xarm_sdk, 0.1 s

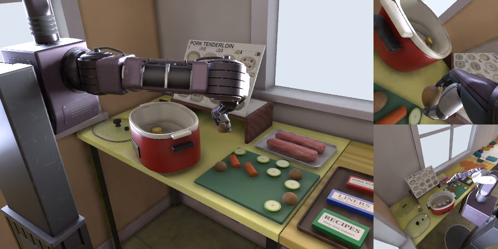R 464 -293 150, 25 -11 -96, 39 92 0, 26, tips 13 12 105, 13 65 105, 5 37 56, -8 35 50, -18 34 45. Base. Camera -389 -758 628, 73 54 -43, 56 -82 -8
arm.set_servo_cartesian([464.4, -293.2, 149.7, -179.9, 16.0, 157.3])
arm.set_gripper_position(276)
arm.move_thumb(12.6, 12.2, 104.5)
arm.move_index(12.8, 65.1, 105.3)
arm.move_middle(5.4, 36.8, 56.4)
arm.move_ring(-8.1, 35.1, 50.0)
arm.move_little(-17.7, 33.9, 45.1)
base.move(0.0, 0.0, 0.0)

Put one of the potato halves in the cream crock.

arm.set_servo_cartesian([482.1, -249.7, 181.8, -179.9, 15.9, 156.9])
arm.set_gripper_position(117)
arm.move_thumb(12.5, 18.6, 104.4)
arm.move_index(13.1, 58.6, 105.1)
arm.move_middle(5.4, 36.8, 56.0)
arm.move_ring(-8.3, 34.5, 49.6)
arm.move_little(-17.4, 33.6, 45.0)
